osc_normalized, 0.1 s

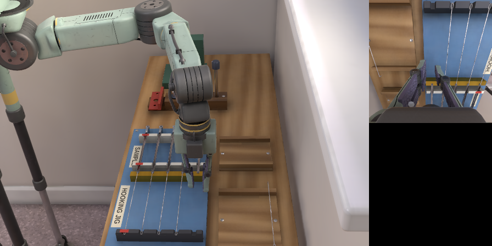R 662 -358 55, 0 0 -100, -99 11 0, 20. Camera 645 -1151 785, 0 81 -59, 100 -4 -6

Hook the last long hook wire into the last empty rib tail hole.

[0.136, -0.028, 0.000, 0.000, 0.000, 0.000, 0.67]
